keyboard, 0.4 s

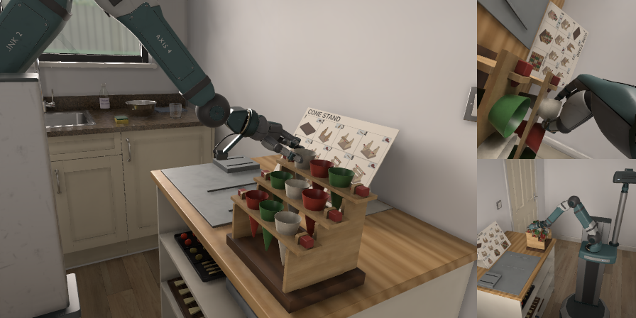R 157 234 775, 82 45 -34, 39 -2 92, 28, tips 15 17 125, 15 77 126, 7 43 72. Base. Camera 473, 1 31 95, 100 -4 0

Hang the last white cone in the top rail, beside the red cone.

> a1 f7 z2 thumb 0 -5 0 index 0 5 0
